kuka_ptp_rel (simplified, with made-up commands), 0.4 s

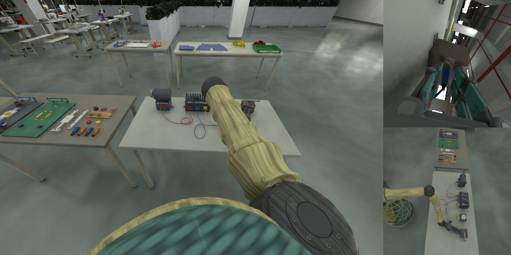R joints 92 19 -36 86 33 63 115, 664 -894 901, 53 -85 -2, 2 -1 100, 28. Torso joints 759. Base. Head -30 45. Camera 121 -43 1610, 61 -35 -71, -50 -87 0

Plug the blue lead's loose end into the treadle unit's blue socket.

PTP_REL {A1 3.35, A2 -2.22, A3 -0.53, A4 6.94, A5 -0.68, A6 2.83, A7 1.38}
